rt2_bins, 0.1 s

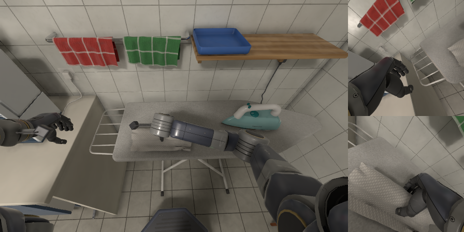R 488 27 932, 1 0 -100, 100 -5 1, 47, tips 16 2 124, 21 64 126, 4 63 126, -13 62 122, -28 90 109. L 408 371 1062, 8 -1 -100, -100 0 -8, 37, tips 15 -21 124, 21 -73 125, 4 -73 125, -13 -73 122, -28 -74 109. Base. Camera 110 -3 1494, 64 -4 -77, -7 -100 0

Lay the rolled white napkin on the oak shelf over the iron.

0 128 127 134 128 128 128 170 128 128 128 128 128 128 128 128 128 128 128 128 128 128 128 128 128 128 128 128 128 159 128 128 128 128 128 128 128 128 128 128 128 128 128 128 128 128 128 128
